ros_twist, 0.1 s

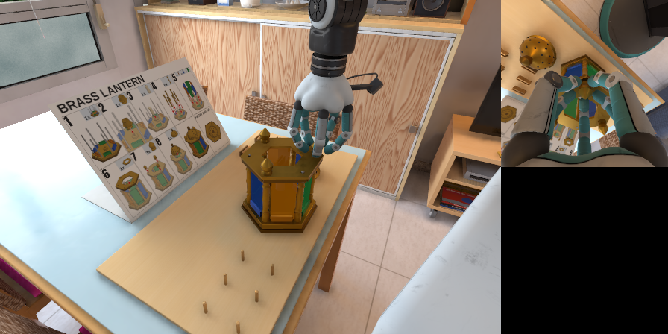R 446 -96 186, 0 0 -100, -7 100 0, 29, tips 0 -23 147, 22 -7 146, 13 19 146, -14 18 147, -22 -7 147. Camera 146 329 488, 63 -52 -58, -64 -77 -1

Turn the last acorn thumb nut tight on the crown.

twist: {linear: {x: 0.003, y: -0.001, z: 0.003}, angular: {x: 0.00, y: -0.03, z: 2.06}}
gripper: {position: 0.029}
thumb: {thumb_x: 0.000, thumb_y: 0.000, thumb_z: 0.000}
index: {index_x: 0.000, index_y: 0.000, index_z: 0.000}
middle: {middle_x: 0.000, middle_y: 0.000, middle_z: 0.000}
ring: {ring_x: 0.000, ring_y: 0.000, ring_z: 0.000}
little: {little_x: 0.000, little_y: 0.000, little_z: 0.000}
